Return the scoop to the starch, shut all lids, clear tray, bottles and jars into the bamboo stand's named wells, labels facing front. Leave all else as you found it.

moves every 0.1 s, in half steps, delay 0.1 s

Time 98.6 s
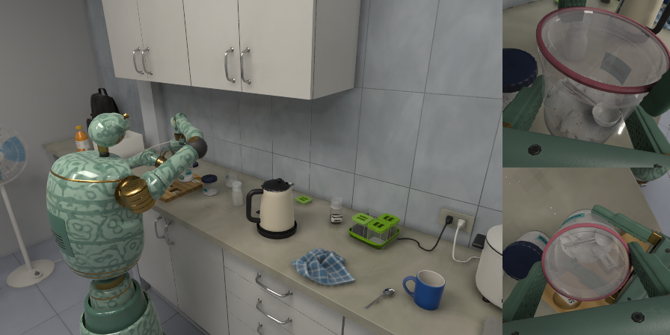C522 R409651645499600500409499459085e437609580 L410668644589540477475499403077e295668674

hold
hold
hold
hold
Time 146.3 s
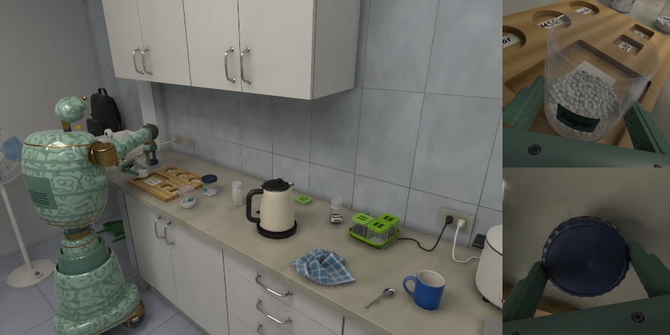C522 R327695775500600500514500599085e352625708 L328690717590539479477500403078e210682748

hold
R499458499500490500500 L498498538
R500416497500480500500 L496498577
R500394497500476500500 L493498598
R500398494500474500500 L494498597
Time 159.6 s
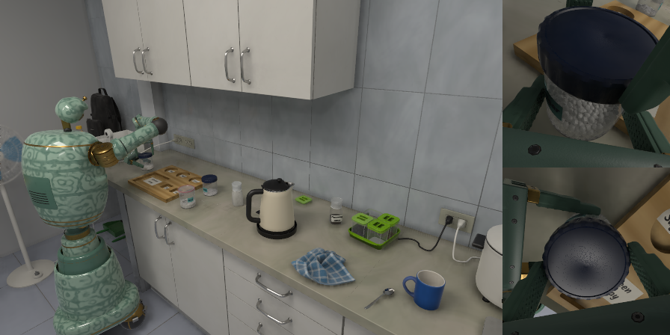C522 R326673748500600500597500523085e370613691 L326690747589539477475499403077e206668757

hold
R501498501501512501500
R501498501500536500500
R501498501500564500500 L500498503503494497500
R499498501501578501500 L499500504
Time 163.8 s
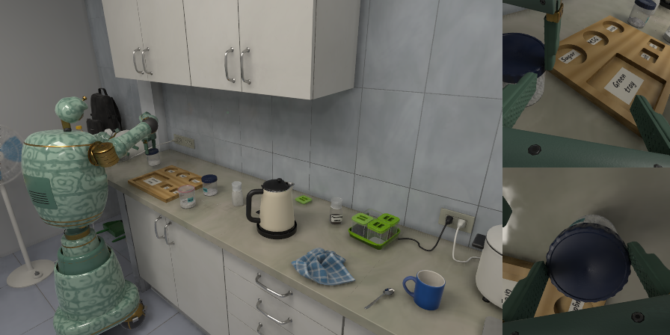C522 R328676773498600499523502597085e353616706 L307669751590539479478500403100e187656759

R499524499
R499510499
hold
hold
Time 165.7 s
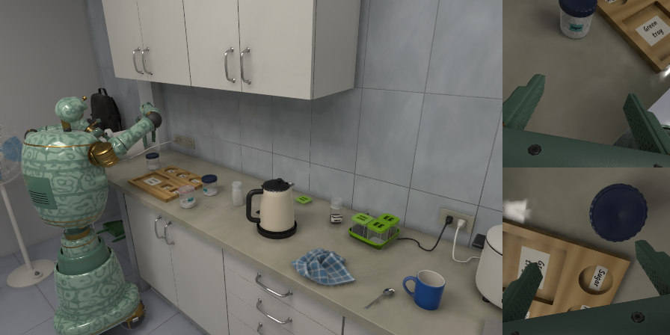C522 R332656758493600496523506597100e362605695 L264660764572570500499501400084e158637750

R520436421 L395476527503484527500
R520436421 L395474527503486527488
R521436422 L394474529503486527500
R519442428 L394476529503484527496
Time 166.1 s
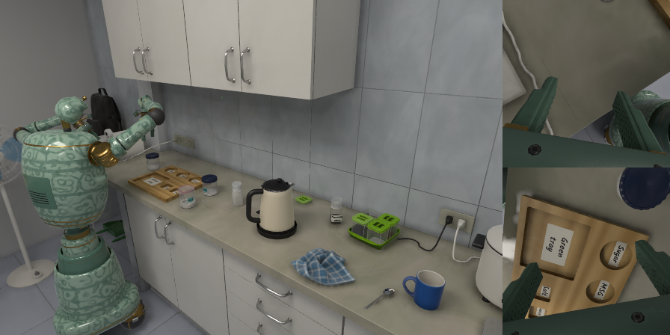C522 R337641740493600496523506597100e372596677 L240654771555583510511504401060e146631739

R512464454 L394474529503484527500
L395474527503486527500
L394476529503484527500
R500500500 L394476529503484527500
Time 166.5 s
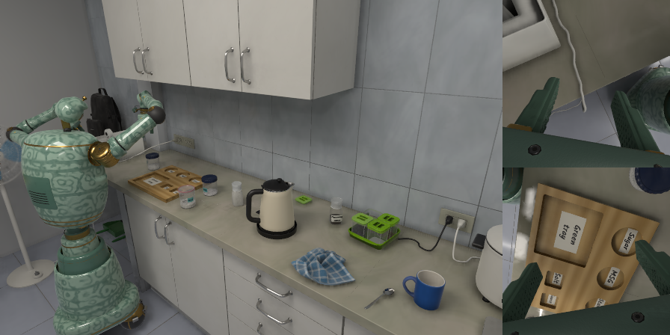C522 R339637734493600496523506597100e374594672 L220649776540590516519509402056e142629734

L394472526503484527500
L394472526503484527500
L395472527503484527500
L399474525501486525500
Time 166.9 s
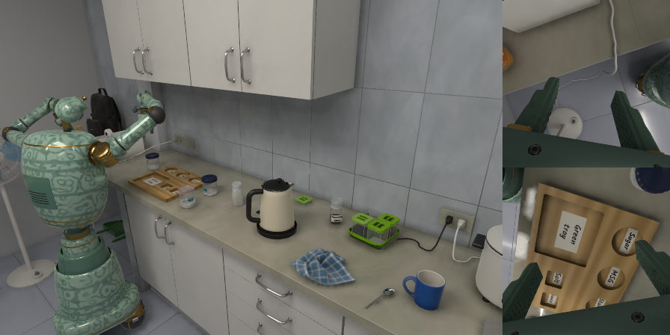C522 R339637734493600495523506597100e374594673 L196643783519596522529516406056e139627730

L437484513501492517500
L476494503
L497498500
hold
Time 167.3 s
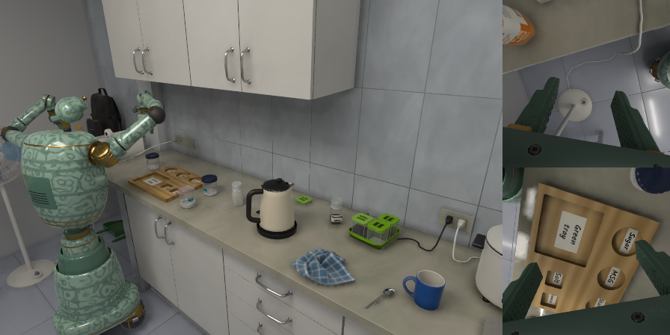C522 R339637734493600495523506597100e374594673 L188641785511597523531519407056e139627729

hold
hold
B500499499
B498495496
B497488491
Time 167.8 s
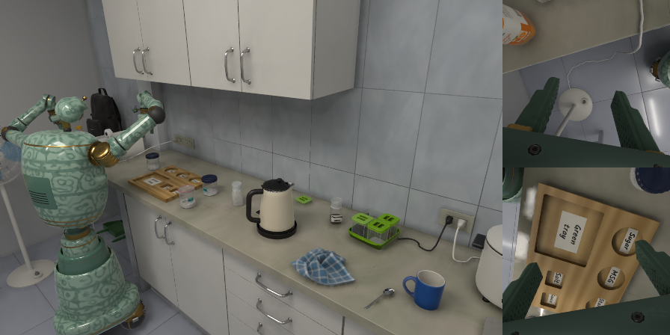C522 R339637734493600495523506597100e375594671 L188641785511597523531519407056e140627730

B495482486
L504496496 B493476481
B491470477
B489465473
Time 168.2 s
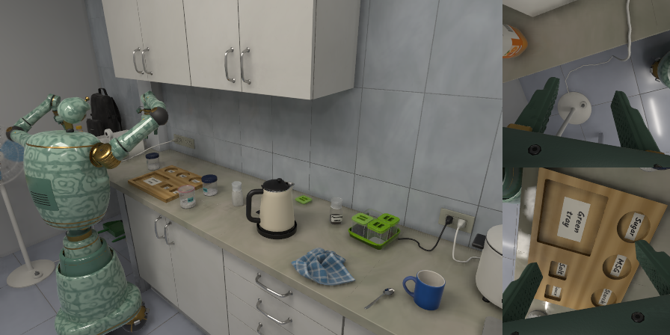C522 R350637724492600495527506596100e384594658 L201641783512597523526519405056e153627729

B488461469
B486456466
B485452463
B484449460
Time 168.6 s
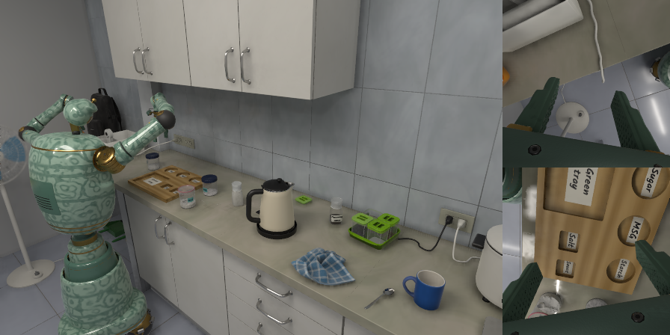C522 R368637706492600496535506593100e395594640 L224641776514597522519519404056e169627727

B483446458
B482444457
B481443455
B481443454
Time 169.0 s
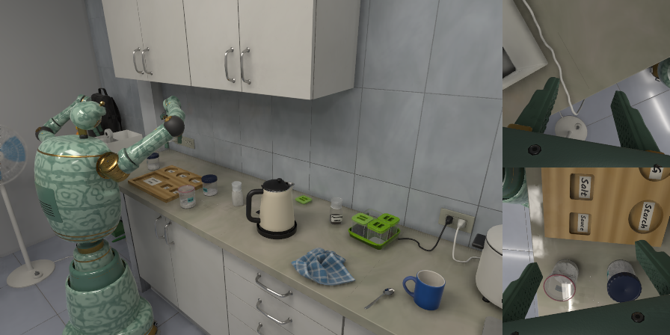C522 R392637675492600497546506589100e411594607 L258641762516597520507519402056e197627720

B482443455
B482443456
B482444457
B483447458
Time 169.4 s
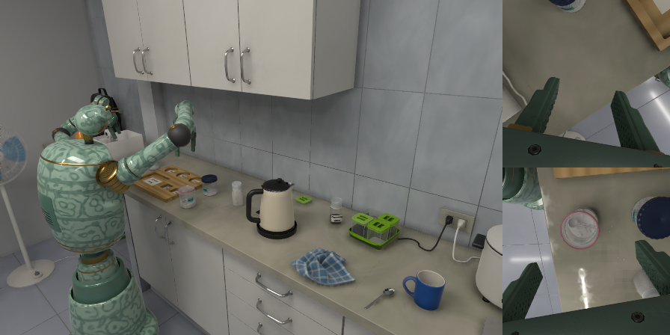C522 R417637635491600498559506581100e426594559 L297641741519597517492519402056e234627707

B484450460
B485454464
B487458467
B488462470
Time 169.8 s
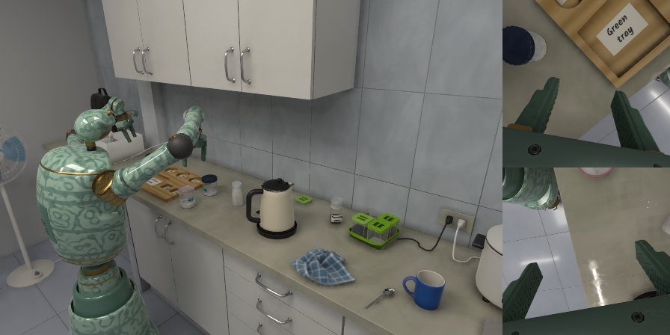C522 R429637604491600500567506574100e430594534 L322641722520597515482519403056e252627697

B490466474
B491471478
B493477482
B495483487
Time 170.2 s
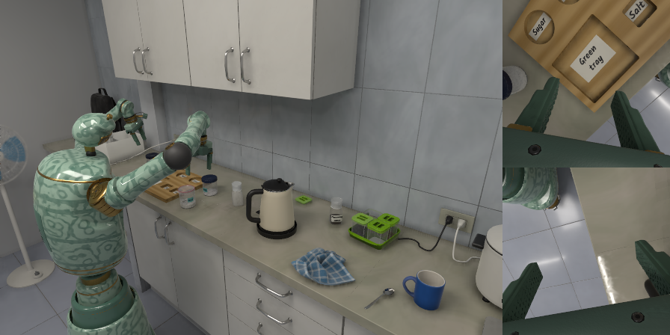C522 R438637578491600500573506568100e433594506 L341641705522597514474519405056e270627685

B498490492
hold
B501498498
B503496497
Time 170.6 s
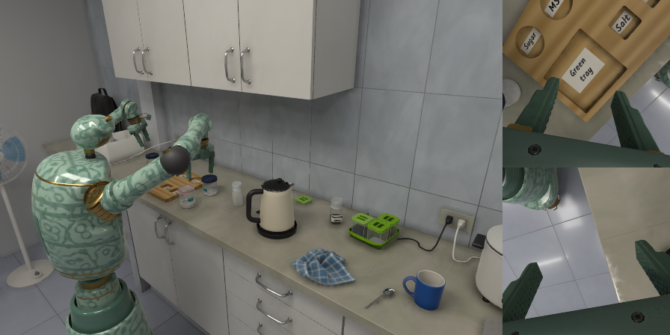C522 R440637572491600500574506567100e433594502 L345641701522597513472519406056e273627683

B506493493
B508490490
B510488487
B513485485
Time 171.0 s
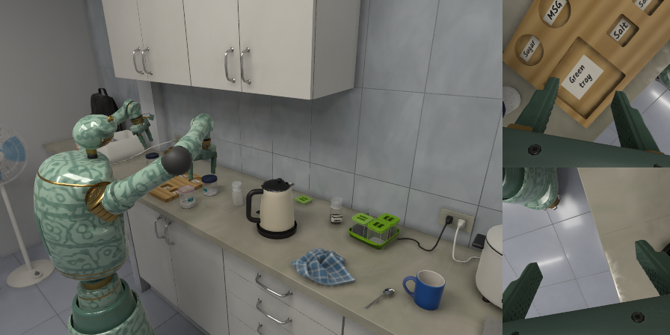C522 R444637568491600500576506565100e437594497 L352641699522597512470519407056e282627683

B515482483
B517480480
B519478477
B520475475
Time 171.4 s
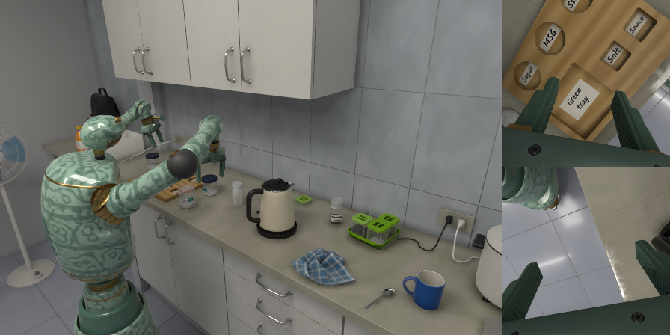C522 R455637558491600501579506561100e444594487 L370641694523597511465519408056e300627681

B522473474
B524471472
B525470470
B525469469
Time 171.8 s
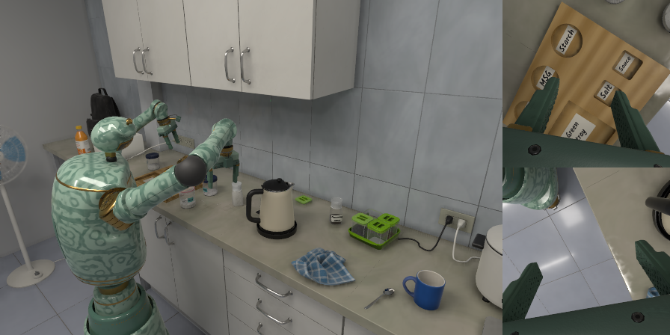C522 R469637542491600502584506554100e453594471 L396641684524597509457519411056e326627677

B527467468
B528466467
B528465466
B528465465
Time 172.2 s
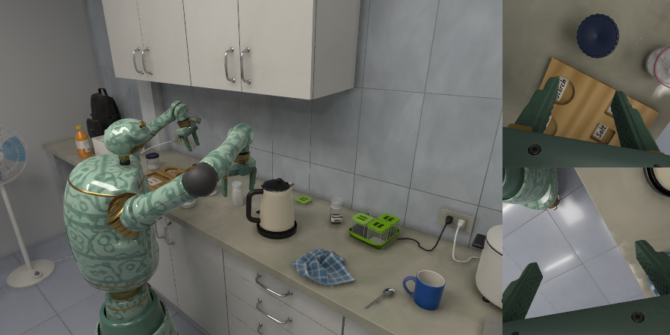C522 R483637524492600502588506547100e460594457 L422641672525597507450519415056e348627672

B529465465
B529465465
B528465466
B528465466
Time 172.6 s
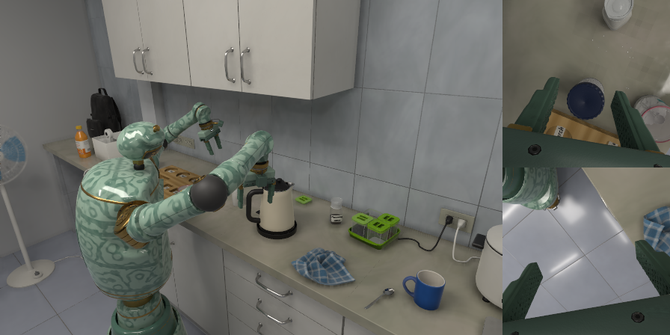C522 R499637497492600503593506536100e470594431 L456641651525597504441519422056e386627658

B527467467
B526468468
B525469469
B524470471
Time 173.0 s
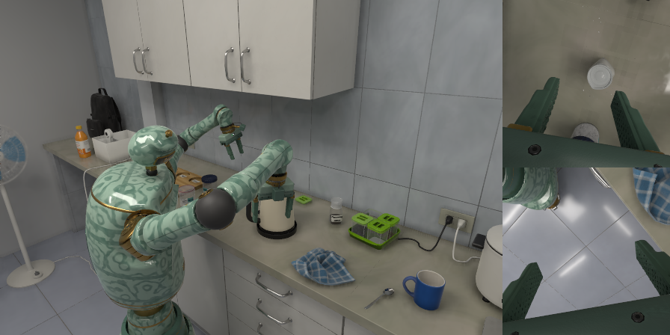C522 R511637474492600504596506527100e474594411 L482641631525597502433519428056e413627645

B523472472
B522474474
B520476476
B518478479
